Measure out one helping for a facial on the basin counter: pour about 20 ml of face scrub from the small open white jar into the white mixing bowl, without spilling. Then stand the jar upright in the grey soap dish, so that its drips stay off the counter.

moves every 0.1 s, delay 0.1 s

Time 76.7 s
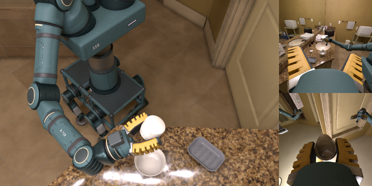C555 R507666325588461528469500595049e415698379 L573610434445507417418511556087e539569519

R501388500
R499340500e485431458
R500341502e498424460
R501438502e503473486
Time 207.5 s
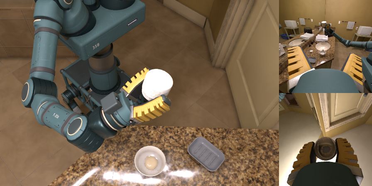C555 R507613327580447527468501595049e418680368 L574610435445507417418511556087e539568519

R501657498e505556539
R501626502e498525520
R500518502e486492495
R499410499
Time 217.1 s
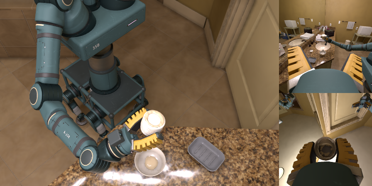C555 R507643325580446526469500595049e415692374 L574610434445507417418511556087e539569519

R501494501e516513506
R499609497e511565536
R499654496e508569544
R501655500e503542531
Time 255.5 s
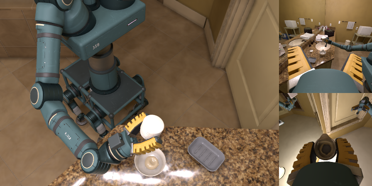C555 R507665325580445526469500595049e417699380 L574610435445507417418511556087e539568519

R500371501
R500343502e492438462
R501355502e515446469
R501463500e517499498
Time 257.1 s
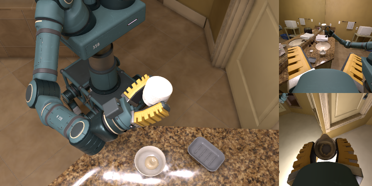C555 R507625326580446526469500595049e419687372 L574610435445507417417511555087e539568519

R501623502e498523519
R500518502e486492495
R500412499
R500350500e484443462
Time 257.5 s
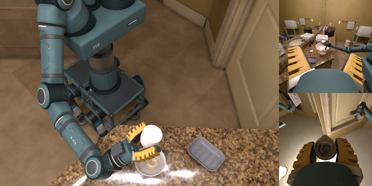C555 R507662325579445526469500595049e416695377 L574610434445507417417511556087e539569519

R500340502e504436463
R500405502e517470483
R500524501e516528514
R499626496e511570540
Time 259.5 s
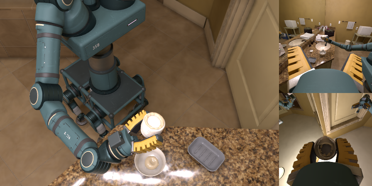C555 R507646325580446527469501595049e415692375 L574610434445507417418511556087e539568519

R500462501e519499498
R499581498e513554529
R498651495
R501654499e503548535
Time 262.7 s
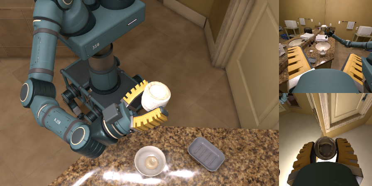C555 R507616326580446527468501595049e416680368 L573610435445507417418511555087e539568519

R498649496
R500654499e506550536
R502608502e499521517
R500496501
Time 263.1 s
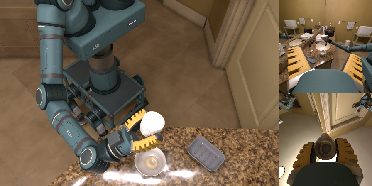C555 R507660325579445526469500595049e420701381 L573610434445507417418511556087e539569519

R500393500
R499341501
R500342502e506434463
R500434502e517484490
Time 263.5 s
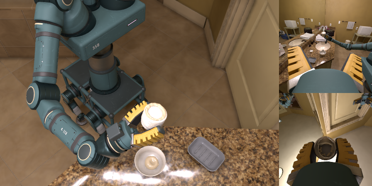C555 R507634325580446527469500595049e415687372 L573610434445507417418511556087e539569519

R500558500e514544523
R499640495e510573543
R500656498e506556539
R501626502e498525520
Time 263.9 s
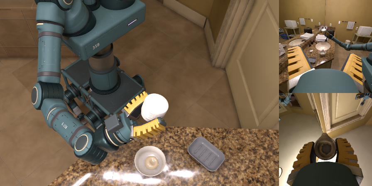C555 R507641325580445525470500595049e420695377 L574610434445507417418511556087e539569519

R500516502e486492495
R500409499
R500349500e484442462
R500339502e503435462
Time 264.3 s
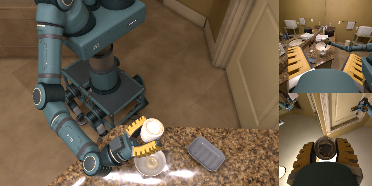C555 R507654325579445526469500595049e416696377 L574610434445507417418511556087e539568519

R500403502e517470482
R500523501e516529514
R499626496e511570540
R500658497e506564543
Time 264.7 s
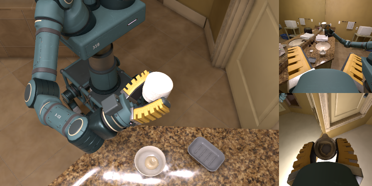C555 R507620326580446527469501595049e419685370 L574610435445507417418511556087e539569519

R501648501e501535527
R500552502e491503503
R499438500
R500359500
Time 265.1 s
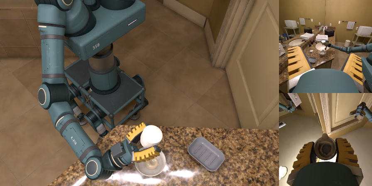C555 R507671325579444525469499595049e419702382 L574610434445507417417511555087e539569519

R500336502e494432459
R501376502e512454474
R500499501e516516507
R499606497e512564535
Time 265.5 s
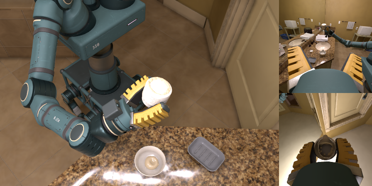C555 R507613327580446527469501595049e418683369 L574610435445507417418511556087e540568519

R499653496e509568544
R501654500e503541531
R501578503e492509508
R499461500
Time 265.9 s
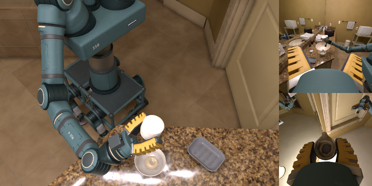C555 R507671326579445525469499595049e419702382 L574610434445507417418511556087e539568519

R500371499
R500343501e491437461
R501358503e513446469
R500465501e519501499
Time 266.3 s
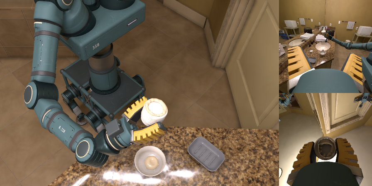C555 R507629325580446527469501595049e415685371 L573610435445507417418511556087e539568519

R499580498e513554530
R498650495
R501653499e503548534
R502611503e495520516
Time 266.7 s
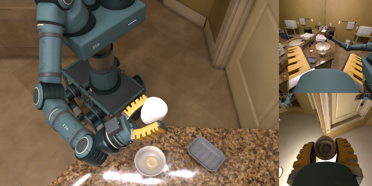C555 R507653325579445526469500595049e420701381 L573610434445507417418511556087e539569519

R500493501
R500393499
R499342500
R500339503e506433462
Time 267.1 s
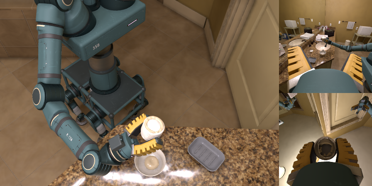C555 R507651325579445526469500595049e416695376 L574610434445507417418511556087e539569519

R500384503e518455477
R500446501e514482491
hold
R499500498
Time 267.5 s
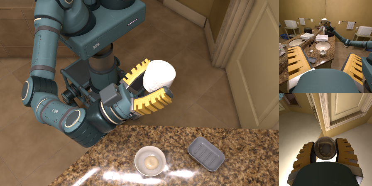C555 R507604326580446527469501595049e419675366 L574610435445507417418511556087e539568519

hold
hold
hold
hold
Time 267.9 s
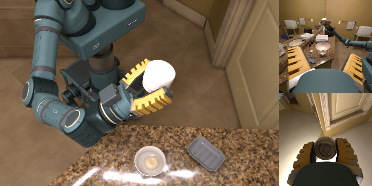C555 R507604326580445526469500595049e419675366 L574610435445507417418511556087e539569519

hold
hold
hold
hold
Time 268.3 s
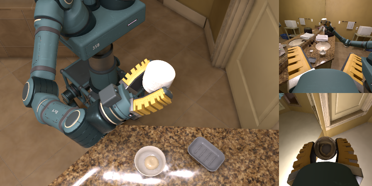C555 R507604326580445526469500595049e419675366 L574610434445507417418511556087e539569519

hold
hold
hold
hold
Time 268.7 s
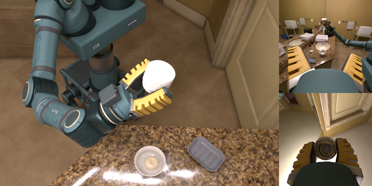C555 R507604326580445526469500595049e419675366 L574610434445507417418511556087e539569519

hold
hold
hold
hold
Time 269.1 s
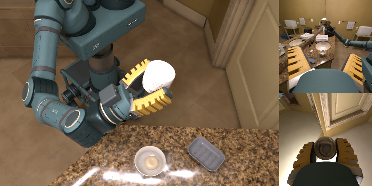C555 R507604326580445526469500595049e419675366 L574610434445507417418511556087e539569519

hold
hold
hold
R501504500498499505500
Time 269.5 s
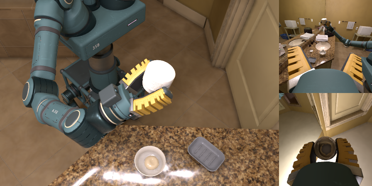C555 R507604326580445526469500595049e419675366 L574610434445507417418511556087e539569519

R501508500497498510500
R502512500495498514500
R503515501494497517500
R503517501493496518500
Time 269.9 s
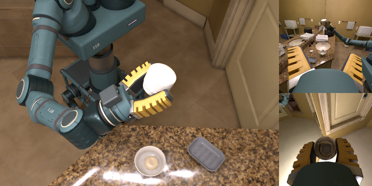C555 R508607326585456530467500594049e416671364 L574610434445507417418511556087e539569519

R503519501493495519500
R503520501493495518500
R503522501493494518500
R503523501492493517500
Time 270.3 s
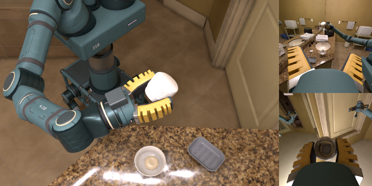C555 R509615326591483539461501592049e412660362 L574610434445507417418511556087e539569519

R504524501492493517500
R504525501492493517500
R503525502491493516500
R503526502490492516500
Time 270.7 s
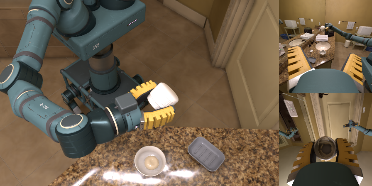C555 R511625327587509548452500588049e414652360 L574610434445507417418511556087e539569519

R503526502491491516500
R503527502490491516500
R503528502490491515500
R502528503489491514500
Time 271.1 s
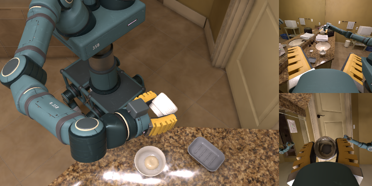C555 R512638328574538555440500580049e421643359 L574610434445507417417511556087e539569519

R502528503489490514500
R502528503488490513500
R502528502488490513500
R501528502488490512500
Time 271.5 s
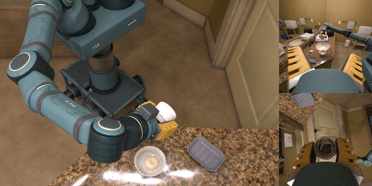C555 R513648329559557557431500572049e426640360 L574610434445507417418511556087e539569519

R501527503488490511500
R501528503487489511500
R501528503486489511500e511501501
R500527503486489510500
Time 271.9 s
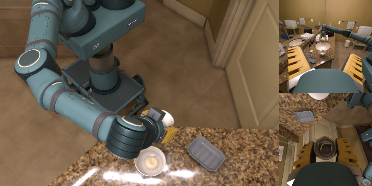C555 R513660330540576552420500561049e432638360 L574610434445507417418511556087e539569519

R500527503486489509500
R499526502486489508500
R500525502486488507500
R500525502486488507500
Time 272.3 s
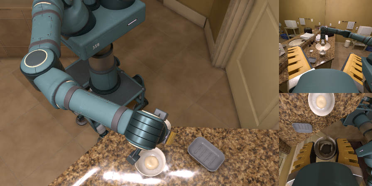C555 R513672331522589540412500547049e434639360 L574610434445507417418511556087e540568519

R501523503486488507500
R503523503485488506500
R505522503485488505500
R507521502485488504500
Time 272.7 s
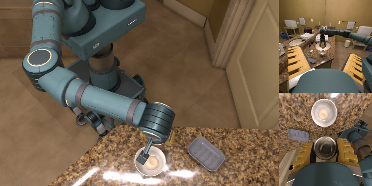C555 R513682332507597523405500531049e435638360 L574610434445507417418511556087e540568519

R509519502485487503500
R511517501485487503500
R512515502484487502500
R515513502484487501500
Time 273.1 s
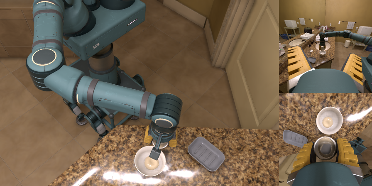C555 R518691333500600500401500511049e438638361 L574610434445507417418511556087e540568519

R516511501485487500500e508502501
R518508501485488500500e508501502
R520506501485487499500e508500502
R522503501485487498500e510498502
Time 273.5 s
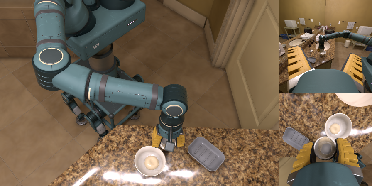C555 R523695333501598480400500495049e441638361 L574610434445507417417511555087e539569519

R523502501485487498500e511500502
R525503501485487497500e511501503
R526503500485487496500 Le500501501
R527504500486487496500
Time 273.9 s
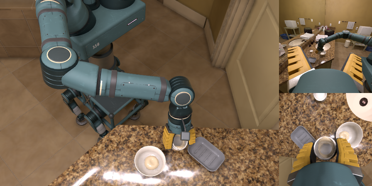C555 R533696334510591461403500476049e445638363 L574610434445507417418511555087e539568519

R530502499486487495500
R530509500486487494500e513513503
R532510499486488493500
R535516500488488494500
